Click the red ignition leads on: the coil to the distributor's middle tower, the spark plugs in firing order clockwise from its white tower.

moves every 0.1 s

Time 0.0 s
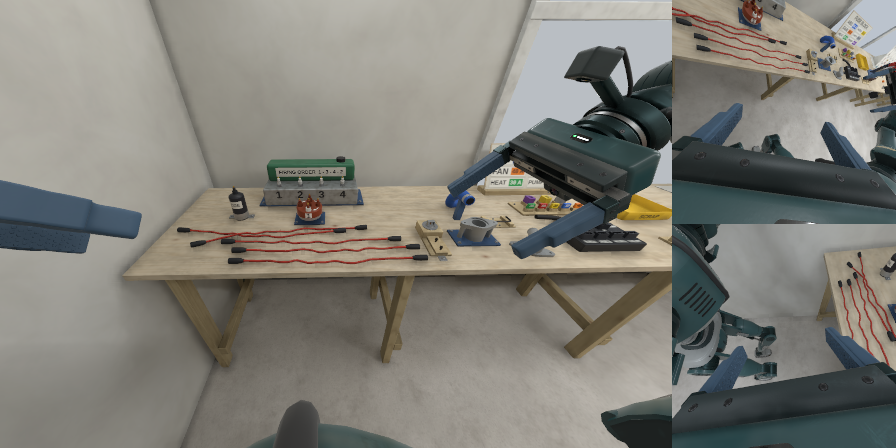C535 R545539311424564491481491598110e625555277 L449533292550566556586459471110e367546245

hold
B503500499
B512500498
B524500496
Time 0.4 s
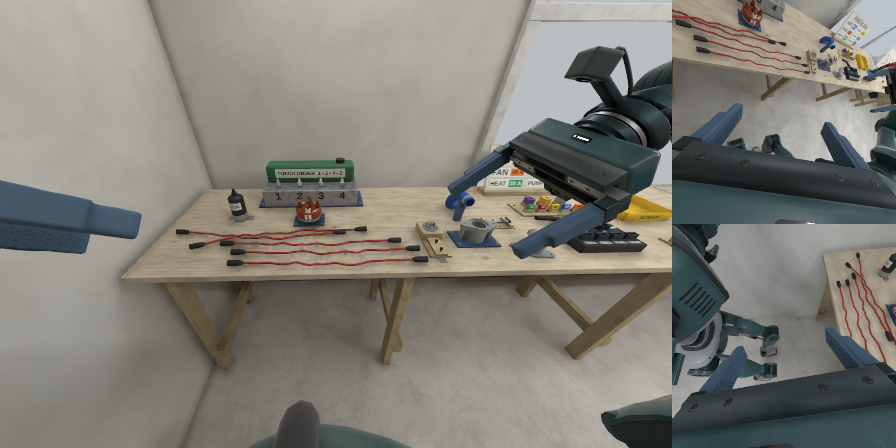C535 R545539311424564491481491598110e625555277 L449533293550566556586459471110e367547245

B536499495
B547499493
B555499491
B561499490
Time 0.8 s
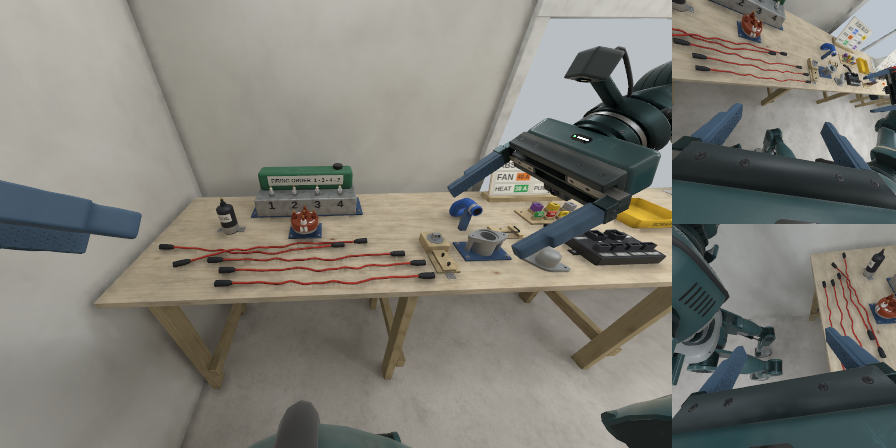C535 R545539311424564491481491598110e626555275 L449533293550566556586459471110e367546242

B565499490
B567499490
B566498489
B563498490
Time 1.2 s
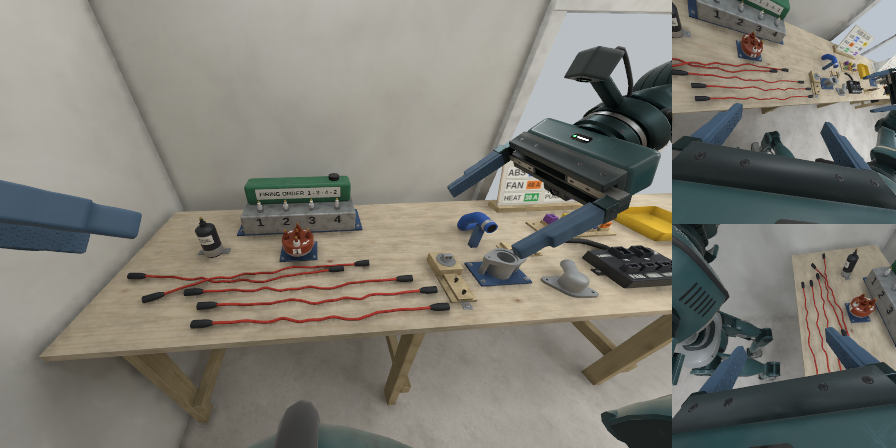C535 R545539311424564491481491598110e626555274 L449534292550566556586459471110e368546241

B557499491
B550499492
B541499493
B531500495
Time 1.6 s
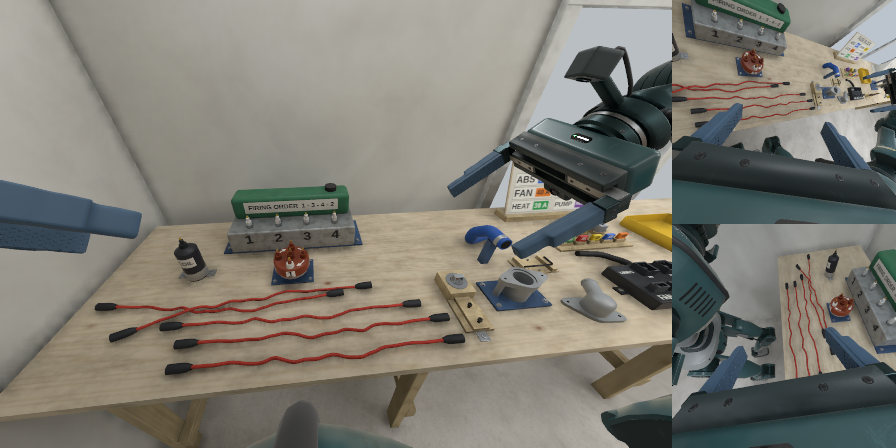C536 R545539311424564490481492598110e626555275 L449534292550566555586459471110e367546243

B519500497
hold
hold
hold
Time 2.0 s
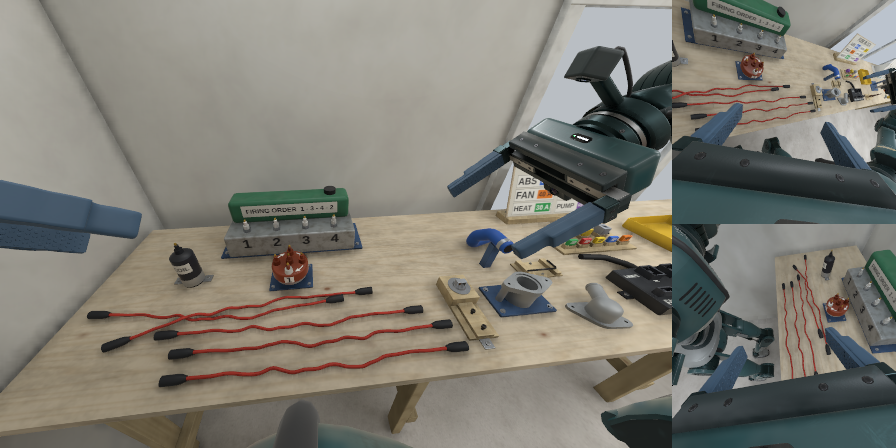C535 R545539311424564491480491598110e625555278 L449533293550566556586459471110e367546246

hold
hold
hold
R500501500500500500488 L499501500500500500487
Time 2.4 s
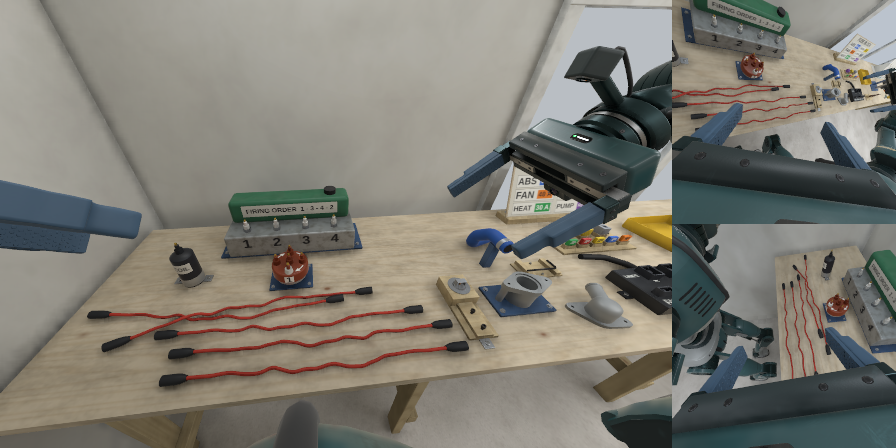C535 R545539311424564491481491598110e625555277 L449534293550566556586459471108e367546245

R498507502500500498500 L496505503500500502500
R495514504501500494480 L491510506500499505480
R491526508503501490500 L484518510499499510500
R488535513505502487492 L477526514498499514485
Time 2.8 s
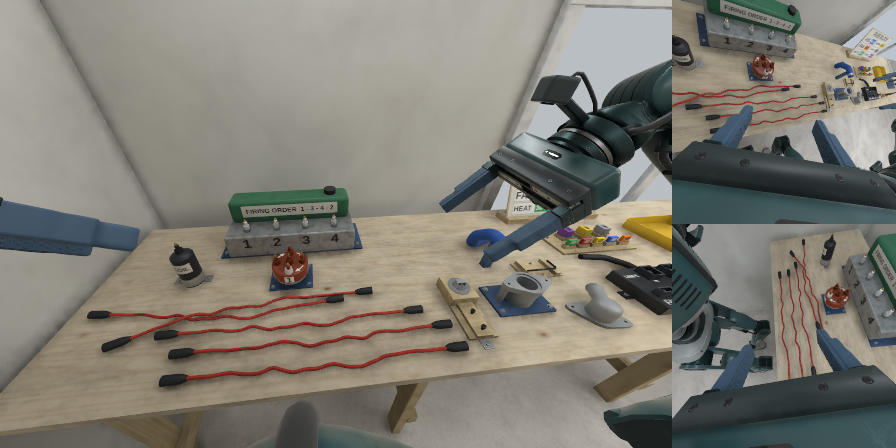C535 R542547314431572493481490598083e624556280 L444539296543571555590468471079e367547243

R487542519509504485500 L472533517497500518500
R486543524513506484490 L468537518496501521488
R487540528517509485500 L467538517494502522500
R489535530520510486487 L468537515492504522489
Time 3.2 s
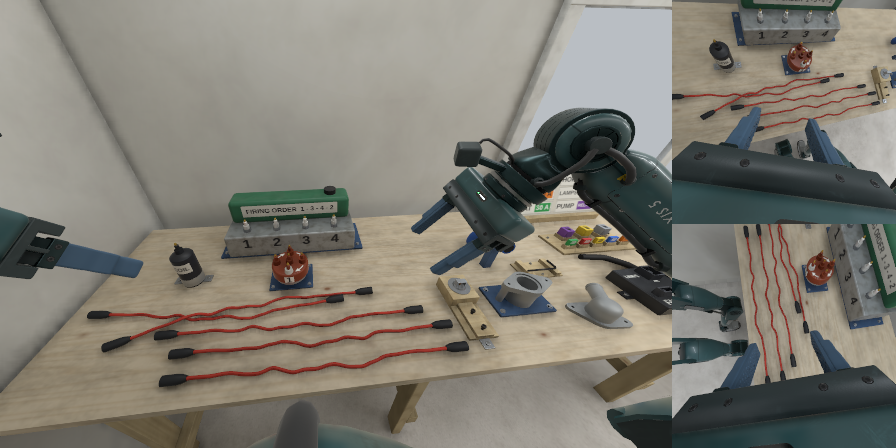C535 R536564324449584515487475596067e620560286 L430555303521585549595494470059e367549242

R491532531521509486500 L470535512490506521500
R491530530521507486484 L471534510489507521490
R491531529519505483500 L472533510488507520500e503503512
R491532528516504480484 L472532509487508519490e501500508
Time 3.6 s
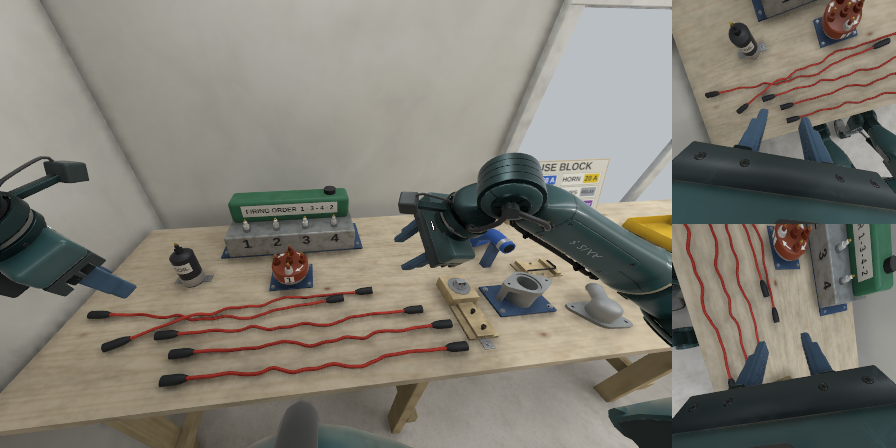C535 R532578337471585543487452586042e614564292 L418569307498594533590516459040e368552247

R491532526512503476500 L471531508486508518500e502499509
R493532523508502474493 L471530506486509517495e503497509
R493530519504502474500e465497530 L472529505485509516500e503495508
R494527516500502474500e465485530 L472527505484509515500e503494510
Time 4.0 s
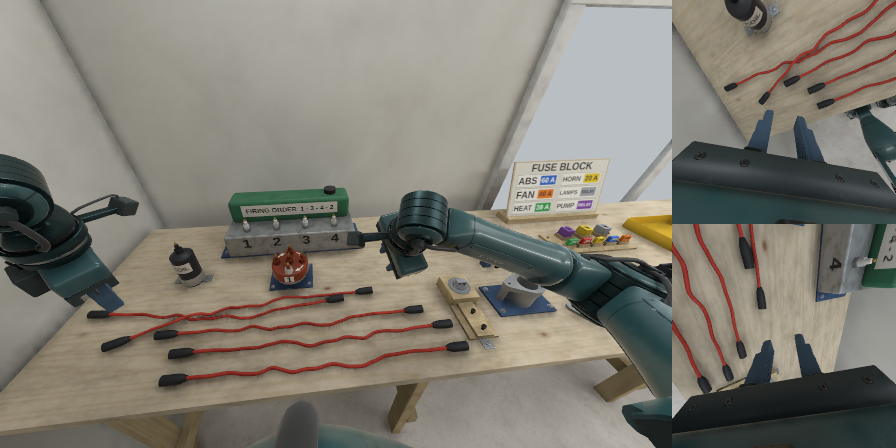C535 R529591346504585552471451582031e599567304 L406582310478597513578525443030e369551250

R494524512495503474500e463481529 L472527505483509514500e503494513
R494523508491504476500e459479527 L471527504482508513500e504495513
R494520504487506478500e458478524 L471526503480508512500e506495515
R495516501485508480500e456480520 L471526503480508510500e507494516
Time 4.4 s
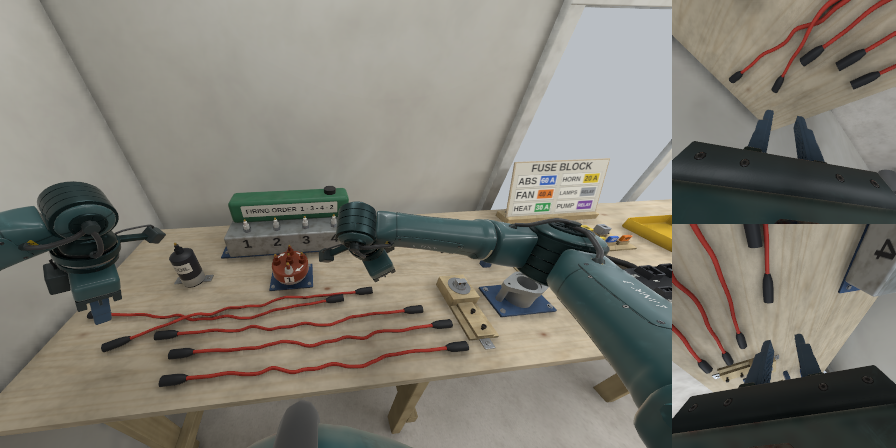C535 R526600349537585538464476590031e582558315 L393593311461592490566520428030e370549256

R491514500486509482500e454482516 L470526503479507509500e507494517
R486513501488509484500e451482513 L470526503479506508500e509494519
R482512503491507487500e452485508 L472524504482506507500e508493520
R481511505494504490500e457490504 L475520504485505506500e509493518
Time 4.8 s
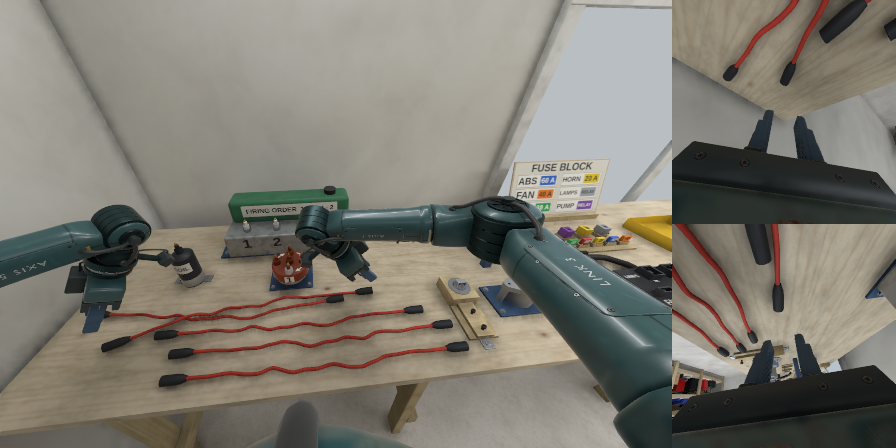C535 R520605350559579519472498596031e562552321 L381604312450581470557505418030e374546264

R483510505498502494500e467493501 L482515503490504505500e507495514
R486508504e477493500 L488511503494503503500e504499509
R492504502e489495500 Le502499504
hold
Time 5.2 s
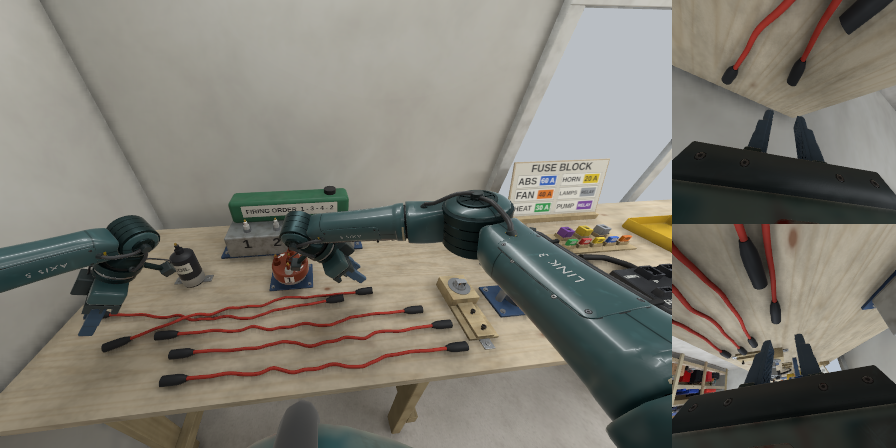C535 R515608351562577517473500596031e551549321 L376608313446577465554500416030e376545268

R500501500 L500500500
L500500500500500500500
R501501500500500500503 L500501500
R504505500500498500500e501496501 L502506501500502500500e501498504
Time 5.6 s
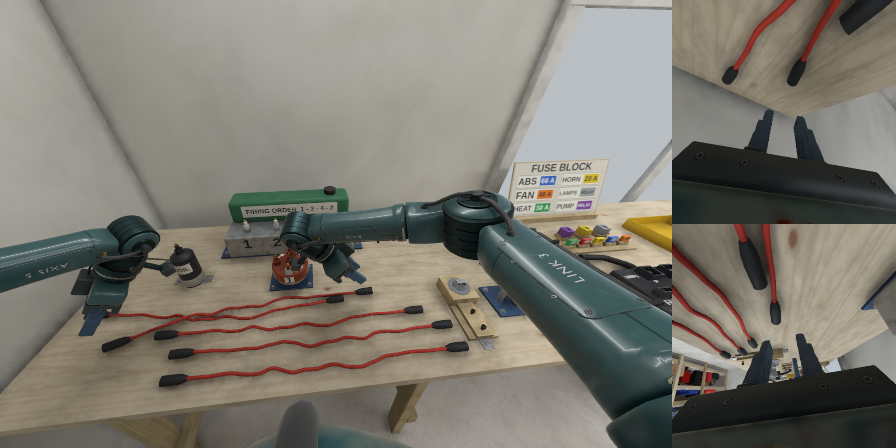C535 R516608351562577517473500596034e551549321 L377609313446577465554500416030e376545268

R508511500500497500500e505493501 L504513501500503500500e504497504
R511517500500496500500e507492501 L506521501500504500500e505502505
R512521499500496500500e507495500 L507526501500505500500
R508523499500497500500e502504500 L505528501500505500500
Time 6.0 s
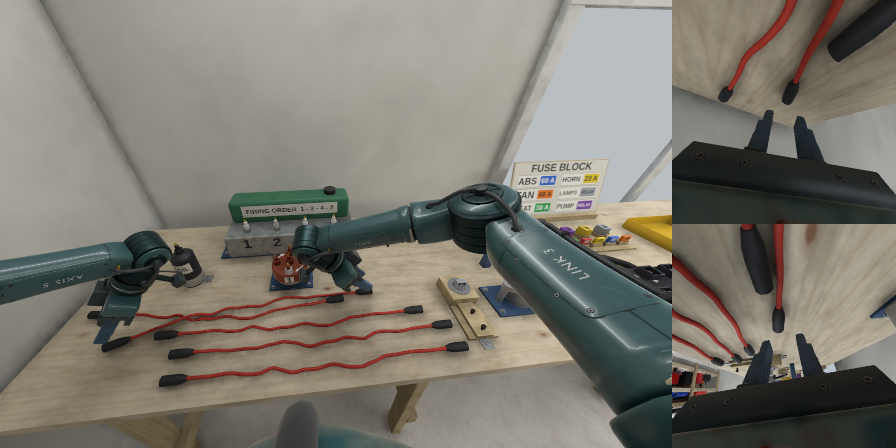C535 R520616351561576521468500595034e553546321 L379618314444577468549500413030e378546270

R504523499e498510500 L503526501
R500520500 L501521500
R500516500 L500516500
R500511500 L500511500
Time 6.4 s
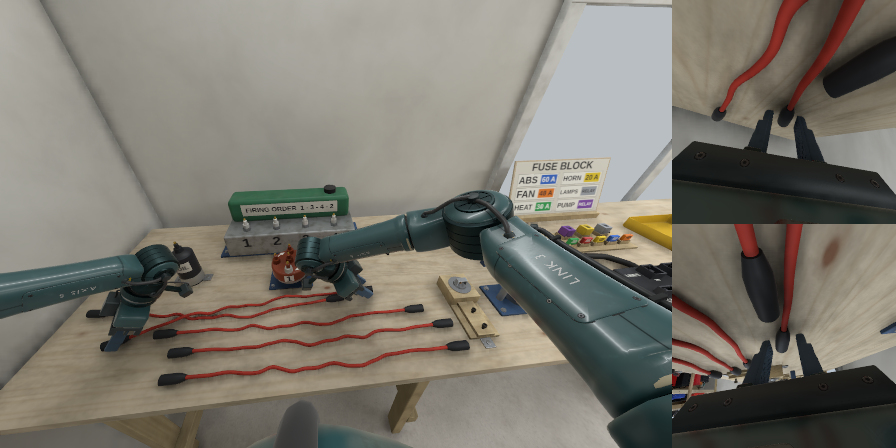C535 R520623351561576521467500595034e553549321 L379625314444577469548500412030e379549272

R500507500 L501507500
R500504500 L500504500
R500503500
hold
L500501500500501500500
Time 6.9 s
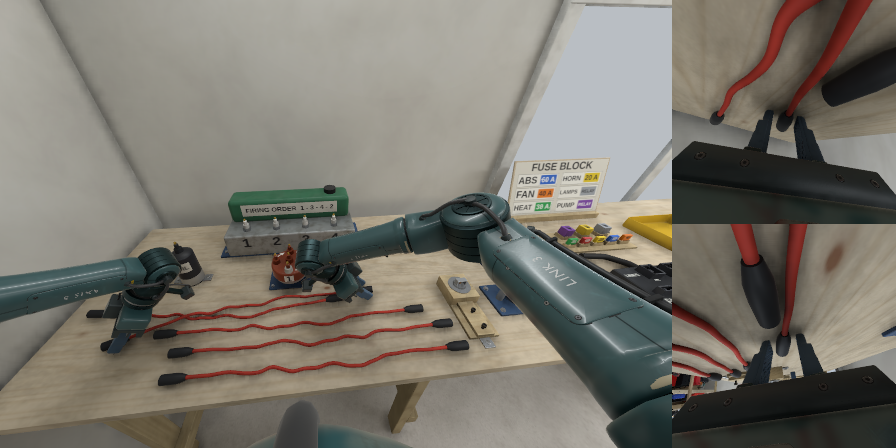C535 R520624351561576521467500595034e552550321 L379626314444577469548500412030e379550273

R500503500500500500466 L500501500500501500470
hold
hold
R500503502500500501500
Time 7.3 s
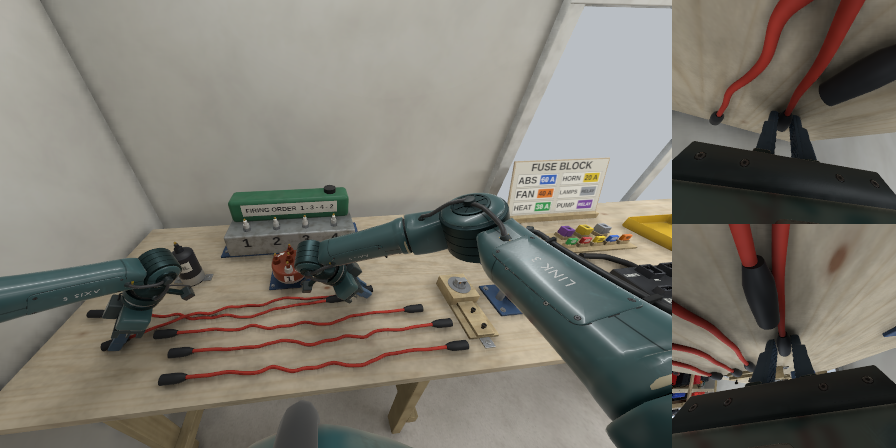C535 R520624351562576521467500595018e552550321 L380626314443577470547500412018e379550273

hold
hold
R500503501
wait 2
R499498501501500504500 L499496502503500501500
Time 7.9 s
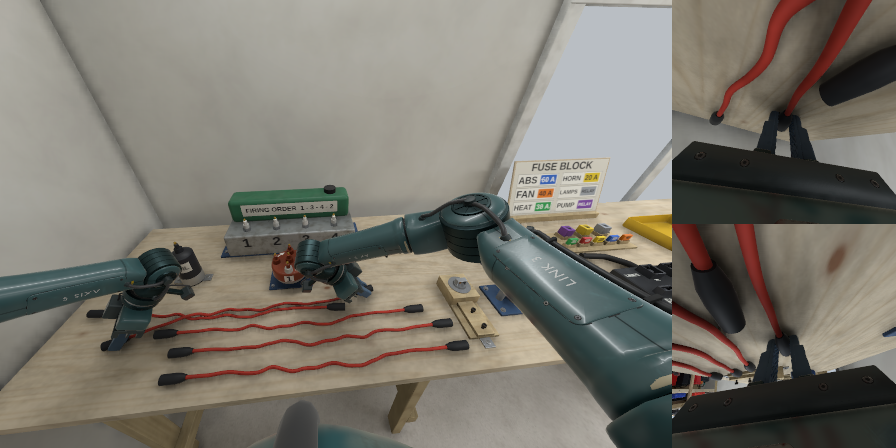C535 R520624351561576521467500595017e552550321 L380626314443577470547500412017e379550273

R498492501503500507500 L500490503507499501500
R496482501507501511500 L501480503512498501500
R494475501510502514500 L502472504516498501500
R492471502513501518500 L503467507520497500500
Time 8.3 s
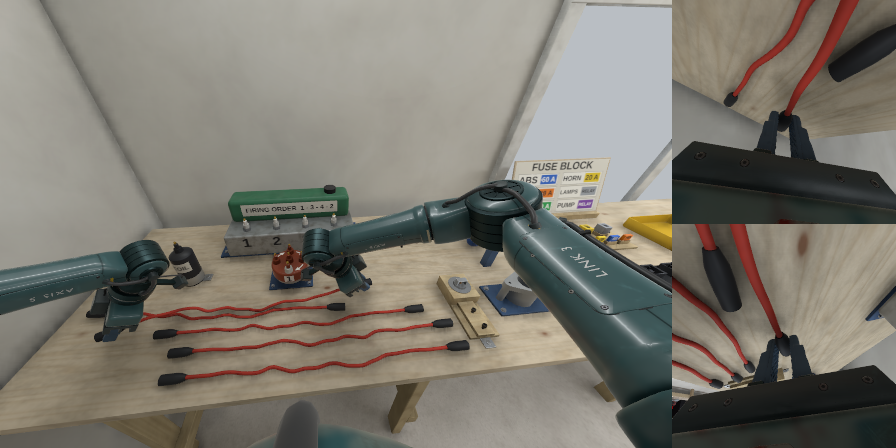C535 R518616351547583530470483594017e560545321 L380617315443580484549518415017e376546267

R490469503516501520500 L504464510523495499500
R487471503516502522500 L506463513525493498500
R484476503515503523500 L507466517525493496500
R480482503512504524500 L507469521524492494500
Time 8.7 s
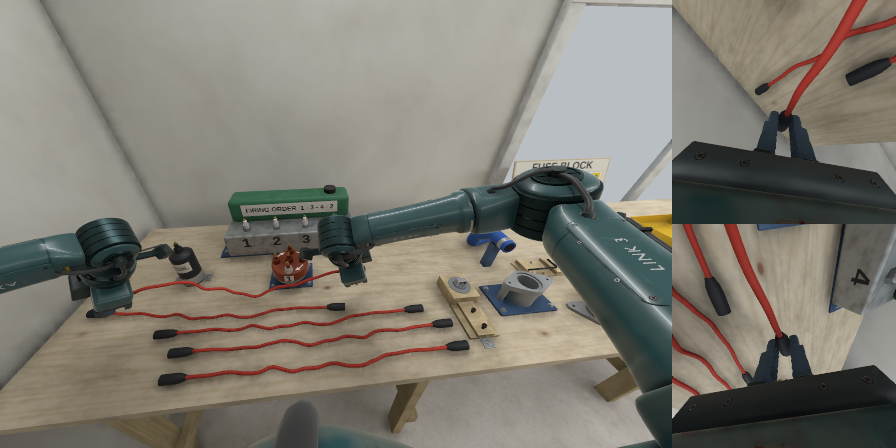C535 R513604353521585548484454588017e572539320 L383602322447584508558543431017e371542258

R476485503509506525500 L508471523524491493500
R474487502505507526500 L508471523524490491500
R474487501501507526500 L509472523524490490500
R474487501497507526500 L509472523523491488500
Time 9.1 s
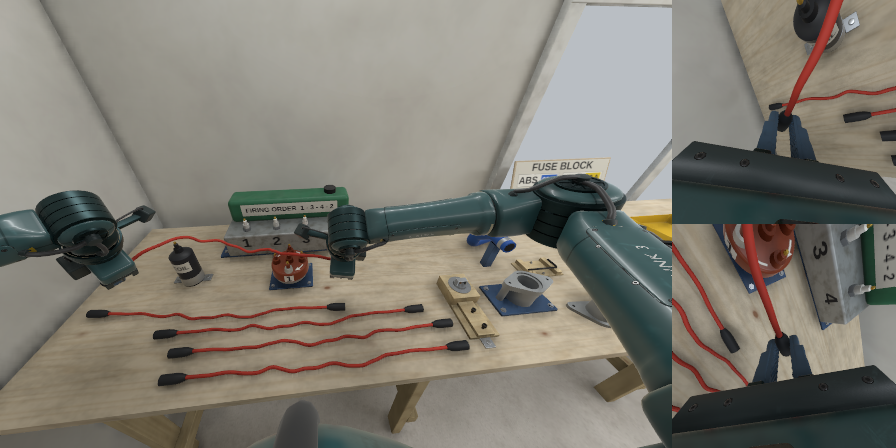C535 R502598353494585552511449585017e578542318 L386590332455584530573554459017e370540254

R474487501495507526500 L509473523522491487500
R473487501492507526500 L509476522522492486500
R472487501489506525500 L509480522521493485500e497496490
R471488505489506524500 L508486522520494483500e497499490
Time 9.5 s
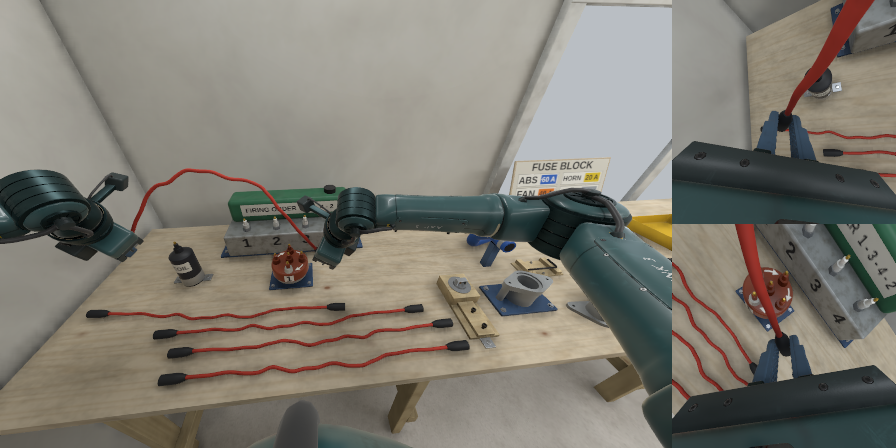C535 R490593354467584543536469588017e582546317 L390580341468580551588545484017e369539251

R471491508491506524500 L508490523519495481500
R471494513495507525500 L509496522517497480500
R472495517499508525500e499519498 L509498523516499480500
R472497520501508522500 L508500525514500480500
